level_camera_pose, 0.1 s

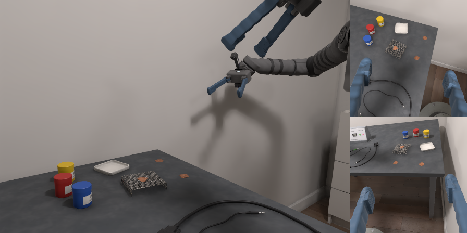R 203 108 1126, -57 43 -70, -78 0 63, 124. L 153 -41 610, -54 71 44, 68 6 73, 124. Camera 332, 0 19 98, 100 -1 0
R551527531443543430422500563124 L538490403446571544568506573124

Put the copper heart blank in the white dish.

L538490403446571544568506573084
